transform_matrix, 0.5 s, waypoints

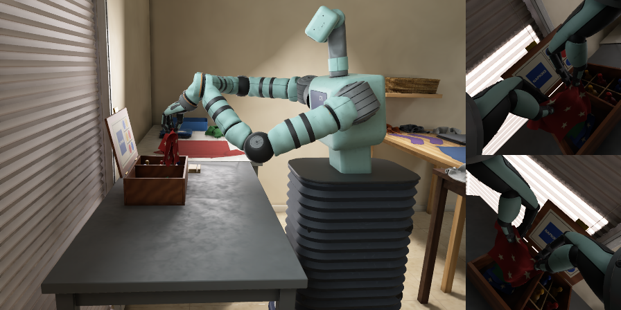R 619 -86 250, 5 22 -97, 98 19 10, 0, tips 11 33 105, 18 43 106, 3 46 105. L 619 -17 249, 5 -22 -97, -98 19 -9, 0, tips 14 -32 105, 18 -45 106, 4 -44 104. Base. Camera 516 1252 478, -8 -97 -24, -100 8 3
right matrix: -0.206 0.977 0.052 0.619 0.957 0.190 0.219 -0.086 0.204 0.095 -0.974 0.250; gripper: 0.000; thumb: 0.011 0.033 0.105; index: 0.018 0.043 0.106; middle: 0.003 0.046 0.105
left matrix: -0.200 -0.979 0.047 0.619 -0.958 0.185 -0.220 -0.017 0.207 -0.089 -0.974 0.249; gripper: 0.000; thumb: 0.014 -0.032 0.105; index: 0.018 -0.045 0.106; middle: 0.004 -0.044 0.104
base: 0.000 0.000 0.000

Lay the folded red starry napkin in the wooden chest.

right matrix: -0.218 0.971 0.099 0.672 0.957 0.193 0.217 -0.101 0.192 0.142 -0.971 0.228; thumb: 0.015 0.056 0.096; index: 0.016 0.027 0.098; middle: 0.004 0.039 0.101
left matrix: -0.211 -0.972 0.102 0.672 -0.957 0.185 -0.225 -0.032 0.200 -0.145 -0.969 0.227; thumb: 0.014 -0.052 0.096; index: 0.017 -0.031 0.100; middle: 0.004 -0.040 0.103
